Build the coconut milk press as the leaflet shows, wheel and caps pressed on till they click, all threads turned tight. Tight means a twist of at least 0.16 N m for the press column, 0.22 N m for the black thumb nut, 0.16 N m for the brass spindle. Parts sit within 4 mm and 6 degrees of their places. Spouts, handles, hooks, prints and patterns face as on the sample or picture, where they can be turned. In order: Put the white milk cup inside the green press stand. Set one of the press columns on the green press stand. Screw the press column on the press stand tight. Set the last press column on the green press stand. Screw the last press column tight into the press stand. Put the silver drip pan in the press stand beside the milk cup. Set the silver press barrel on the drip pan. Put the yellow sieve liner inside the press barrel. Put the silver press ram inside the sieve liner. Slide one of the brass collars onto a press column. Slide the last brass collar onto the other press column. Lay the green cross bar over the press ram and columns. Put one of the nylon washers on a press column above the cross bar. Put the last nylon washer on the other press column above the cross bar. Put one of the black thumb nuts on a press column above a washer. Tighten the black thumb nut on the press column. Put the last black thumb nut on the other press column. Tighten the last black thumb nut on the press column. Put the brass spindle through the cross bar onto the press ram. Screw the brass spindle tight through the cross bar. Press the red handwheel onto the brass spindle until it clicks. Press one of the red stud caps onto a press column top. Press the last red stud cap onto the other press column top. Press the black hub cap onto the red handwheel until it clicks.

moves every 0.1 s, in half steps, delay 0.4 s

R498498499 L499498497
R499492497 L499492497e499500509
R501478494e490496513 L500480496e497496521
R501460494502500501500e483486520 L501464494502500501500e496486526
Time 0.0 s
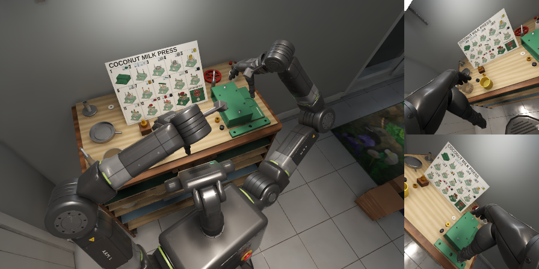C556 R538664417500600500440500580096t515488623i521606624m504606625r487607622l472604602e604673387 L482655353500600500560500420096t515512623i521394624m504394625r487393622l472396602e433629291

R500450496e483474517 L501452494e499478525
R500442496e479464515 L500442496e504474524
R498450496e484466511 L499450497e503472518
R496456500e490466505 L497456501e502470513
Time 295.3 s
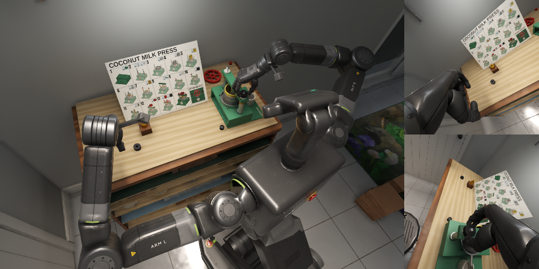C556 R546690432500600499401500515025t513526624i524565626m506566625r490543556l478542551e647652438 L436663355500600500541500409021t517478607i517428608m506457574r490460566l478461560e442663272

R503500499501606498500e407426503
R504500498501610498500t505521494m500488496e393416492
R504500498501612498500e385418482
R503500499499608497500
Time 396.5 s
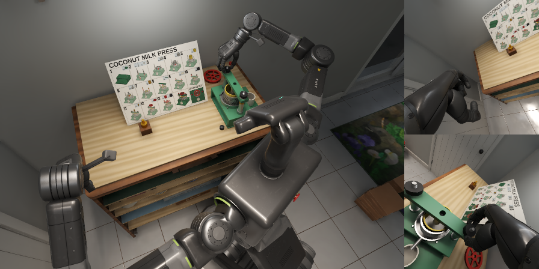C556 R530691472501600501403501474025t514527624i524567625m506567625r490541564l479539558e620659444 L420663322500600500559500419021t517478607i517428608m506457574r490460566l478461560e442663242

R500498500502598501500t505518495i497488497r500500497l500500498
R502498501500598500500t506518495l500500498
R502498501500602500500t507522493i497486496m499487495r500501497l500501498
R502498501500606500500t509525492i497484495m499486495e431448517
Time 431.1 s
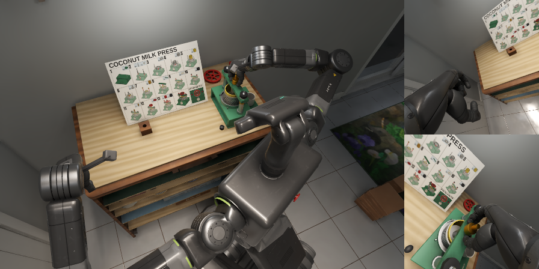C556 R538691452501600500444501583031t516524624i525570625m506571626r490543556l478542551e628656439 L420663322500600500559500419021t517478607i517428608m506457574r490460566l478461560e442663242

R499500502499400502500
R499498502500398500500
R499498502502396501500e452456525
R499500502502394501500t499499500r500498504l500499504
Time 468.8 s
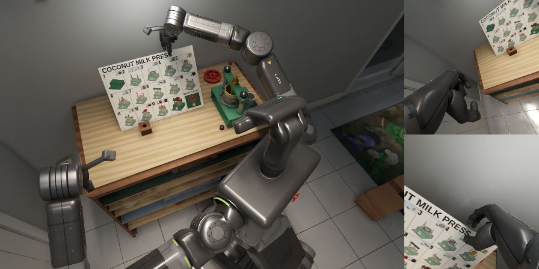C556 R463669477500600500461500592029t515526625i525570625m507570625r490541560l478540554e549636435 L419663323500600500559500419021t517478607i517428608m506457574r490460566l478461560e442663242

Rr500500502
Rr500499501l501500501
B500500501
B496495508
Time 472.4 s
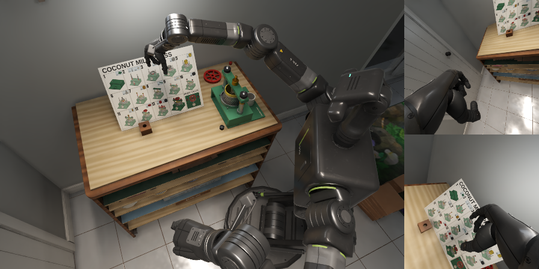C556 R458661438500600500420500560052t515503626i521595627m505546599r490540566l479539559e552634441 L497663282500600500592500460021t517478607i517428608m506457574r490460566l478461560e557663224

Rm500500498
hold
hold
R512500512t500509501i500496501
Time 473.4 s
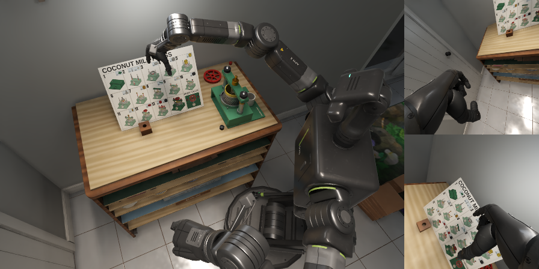C556 R461662441500600500420500560058t515498624i515599625m506544574r490540566l479539559e557634448 L497663282500600500592500460021t517478607i517428608m506457574r490460566l478461560e557663224

R581522572507458497500t500505500i500489500
R581524572507456497500t500502500i500495500
R580522573507454497500t500502500i500498500
R580522573508454498500t500499500i500498500
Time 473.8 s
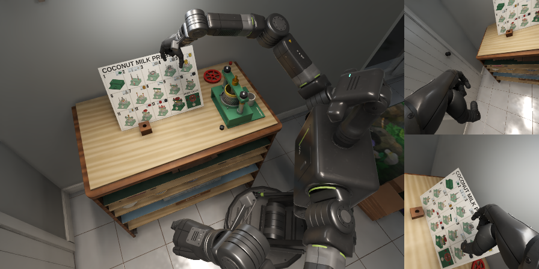C556 R476666455501600503411500545035t515514624i515584626m506544574r490540566l479539559e573637467 L497663282500600500592500460021t517478607i517428608m506457574r490460566l478461560e557663224

R580524573507454500500t500504499i500493499m500500499r500500499l500500499
R578526572507456500500t500502500i500498500m500500501r500501500l500499500e580546534 L502498501
R575528569507456500500t500501500i500501500e573542525
R565530558507460500500m500500501r500500501l500500501e560536517
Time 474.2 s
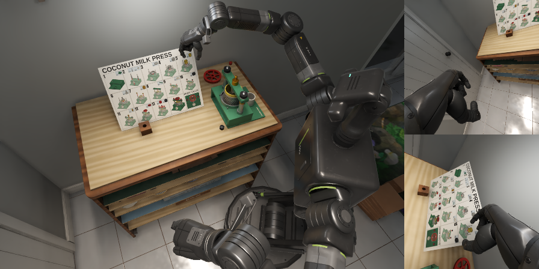C556 R491671468501600508402500517028t515517624i515576625m506544574r490540566l479539559e587644478 L497663282500600500592500460021t517478607i517428608m506457574r490460566l478461560e557663224

R553536548506466501500
R536538533504472500500
R523546523504474500500
R512564519506470501500
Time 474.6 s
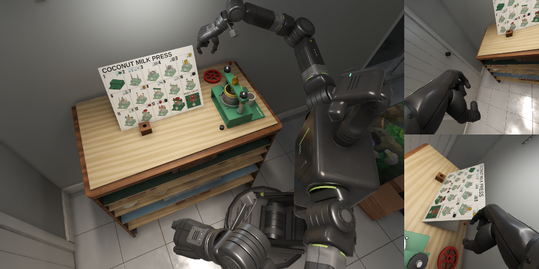C556 R508677484497599514401499484025t515519624i515573625m506543574r490540566l479539559e605655486 L497663283500600500592500460021t517478607i517428608m506457574r490460566l478461560e557663224

R507582520505464503500
R504594528505460503500
R503598537507458504500
R506600541507462504500
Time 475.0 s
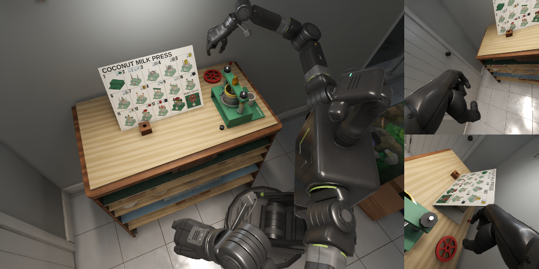C556 R517688493492598517409500459026t515518624i515575625m506544575r490540566l479539560e615663488 L498663283500600500592500460021t517478607i517428608m506457574r490460566l478461560e557663224

R506598541504470505500
R503588537502480504500e480510502
R501578533502488501500
R500556523
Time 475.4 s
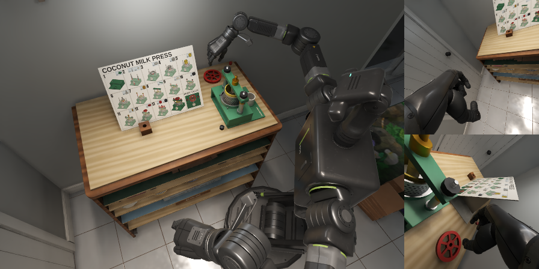C556 R517705498486597518422500437026t515518624i515575625m506544575r490540566l479539560e615667489 L498663283500600500592500460021t517478607i517428608m506457574r490460566l478461560e557663224

R500536512
R498512503502500501500
hold
hold
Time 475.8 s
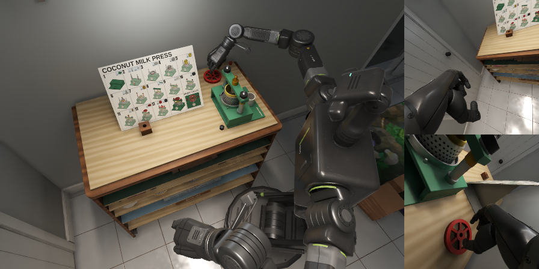C556 R518725507481597516434500425026t515518624i515575625m506544575r490540566l479539560e610670489 L498663283500600500592500460021t517478607i517428608m506457574r490460566l478461560e557663224

R501498498
hold
hold
hold
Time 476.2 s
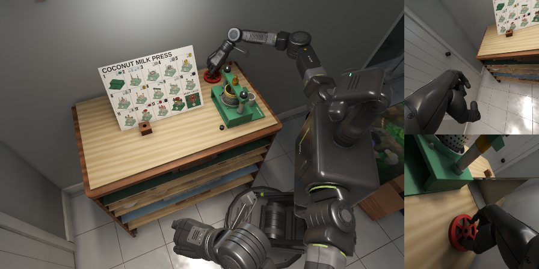C556 R518730508480597517434500425026t515518624i515575625m506544575r490540566l479539560e609671489 L497663283500600500592500460021t517478607i517428608m506457574r490460566l478461560e557663224

hold
R498498496
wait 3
R497504498
R494510499500498500500
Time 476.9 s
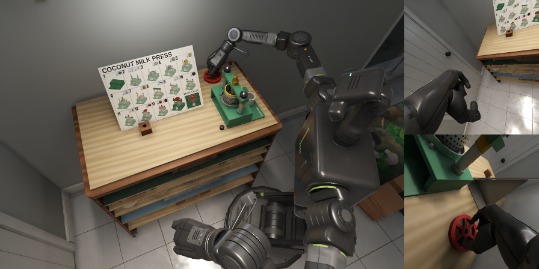C556 R518730508480597517434500425026t515518624i515575625m506544575r490540566l479539560e609671489 L497663283500600500592500460021t517478607i517428608m506457574r490460566l478461560e557663224

R493518500
R492522502
R493520503
R497514501
R500506500
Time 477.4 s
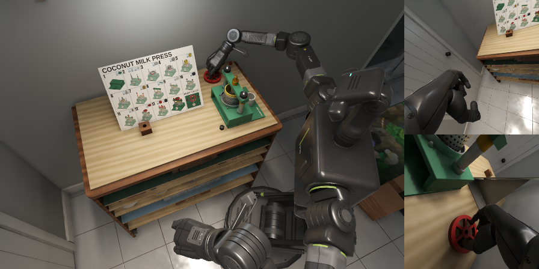C556 R517732508480597517435500424026t515518624i515575625m506544575r490540566l479539560e607672488 L498663283500600500592500460021t517478607i517428608m506457574r490460566l478461560e557663224

hold
hold
hold
hold
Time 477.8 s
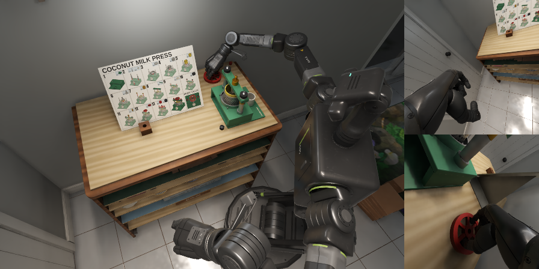C556 R516736508480597517435500424026t515518624i515575625m506544575r490540566l479539560e606673488 L497663283500600500592500460021t517478607i517428608m506457574r490460566l478461560e557663224

R500500500t500505500i500496500
hold
R500500500t500505500i500495500
Rt500504500i500495500
Rt500504500
Rt500504500i500495500
Rt500505500i500495500
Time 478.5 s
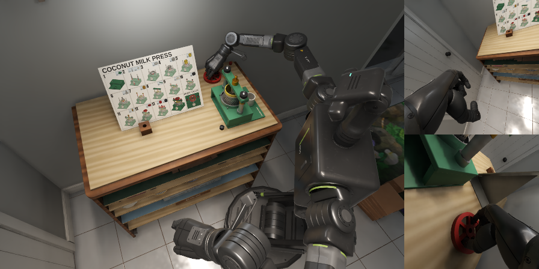C556 R516736509480597517435500424022t515521624i515572625m506543575r490540566l479539560e606673488 L497663283500600500592500460021t517478607i517428608m506457574r490460566l478461560e557663224

Rt500501500i500499500
Rt501511497i501489497m500500498r500500498l500500498
Rt502522493i503479493m500500497r500500497
R502498501t503529490i504472489m500500497l501500497
R500492500m500500497r500500497
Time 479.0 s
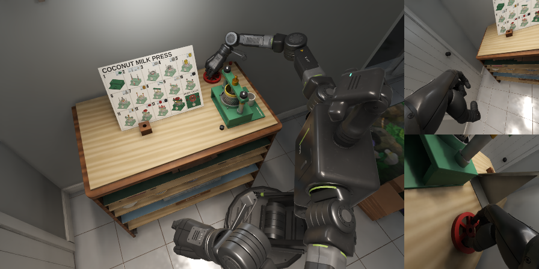C556 R516736508480597517435500424016t515525625i515568626m506543575r490540566l479539560e606673488 L498663283500600500592500460021t517478607i517428608m506457574r490460566l478461560e557663224

R500482500t502524492i504475491m500500497r500500497l501501497
R501466498t501515496i503483495m500500497r500500497
R511444497500498500500t501517495i503481494m500500497r500500497l500500498
R524424496500496500500t501520494i504479493m500500497r500500497l500500498
R535406496500490500500t501523492i504476491m500500497l500500498
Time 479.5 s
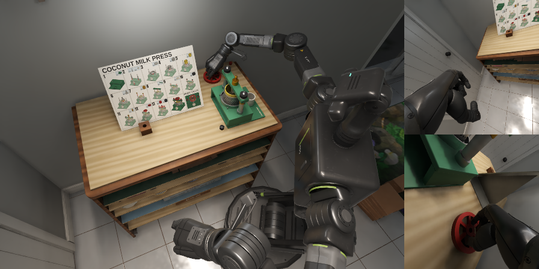C556 R516736509481597517435500424013t515528624i515566625m506544571r490540563l479539557e606673488 L497663283500600500592500460021t517478607i517428608m506457574r490460566l478461560e557663224

R541398494500486500500t502526491i505474490m500500497r500501497l500501498e531478502
R544394493500482500500t502527490i504472489m500500497l500501498
R543392495500480500500
R535398496498478499500m500501498r499501499l500501499
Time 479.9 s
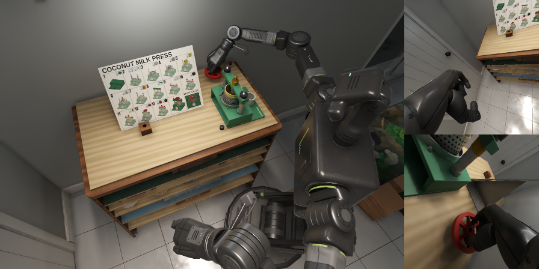C556 R518726508480597516436500423013t515527624i515566625m506544567r490540560l479540554e609671489 L497663283500600500592500460021t517478607i517428608m506457574r490460566l478461560e557663224

R526404495498480499500
R513422489501484498500
R506440483501488498500r500502499
R505452461500486500500e498482496
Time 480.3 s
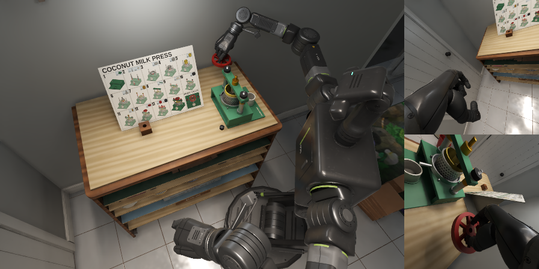C556 R527703507478596514446500416012t514528624i515566625m506544564r490541557l479541552e615667489 L498663283500600500592500460021t517478607i517428608m506457574r490460566l478461560e557663224

R507460439500484500500
R511466416500482500500
R513472401500480500500
R515478393498480499500
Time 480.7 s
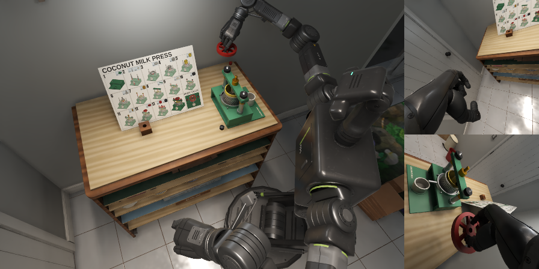C556 R531686504477597511458500409013t514528624i515566625m506545563r490542556l478542551e613662488 L497663283500600500592500460021t517478607i517428608m506457574r490460566l478461560e557663224

R515480393498480499500
R515484390498480499500
R514488392498482499500
R512490402499488502500
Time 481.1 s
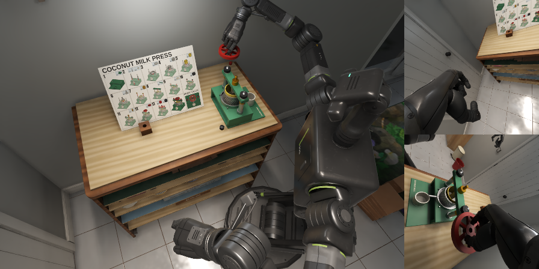C556 R534679486475597508471501404013t514528624i515566625m506545563r490543556l478542551e616663488 L498663283500600500592500460021t517478607i517428608m506457574r490460566l478461560e557663224

R510496417e505492499
R506502448498498499500
R503506472
R501508491
